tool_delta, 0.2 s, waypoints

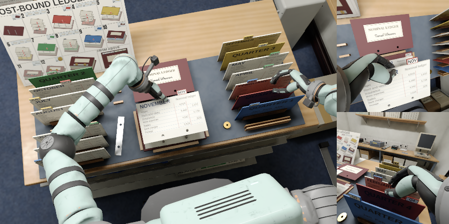R 345 958 420, -63 78 1, -12 -11 99, 13, tips 13 26 105, 17 53 105, 3 52 105. L 3 1006 385, 75 41 -51, 20 -88 -43, 0, tips 16 -47 96, 17 -56 106, 4 -54 105. Base. Camera 1132, 1 95 33, 100 -1 0

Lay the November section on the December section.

R500500500500500500499t500500500m500500501 L499496502500500500500t500490493i500509498m500507497 B500500500
